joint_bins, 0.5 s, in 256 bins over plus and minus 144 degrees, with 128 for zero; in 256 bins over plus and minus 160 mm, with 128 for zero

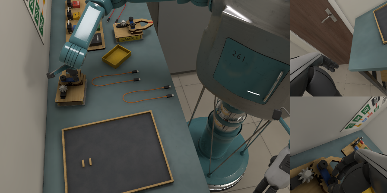R joints 76 67 -84 87 58 -106 138, 422 -535 89, 0 0 -100, -47 -88 0, 20, tips 15 29 125, 25 63 125, 6 64 125. L joints 30 35 -29 143 25 -111 49, 393 194 150, 0 0 -100, -100 0 0, 96, tips 15 12 123, 21 -106 124, 4 -106 125. Torso joints 345. Base. Camera 742 67 814, -46 -36 -81, -62 79 0

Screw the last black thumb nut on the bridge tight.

135 133 129 138 129 121 125 121 128 117 128 127 139 128 128 137 128 128 128 128 128 128 128 128 255 128 128 128 128 128 128 128 128 128 128 128 128 128
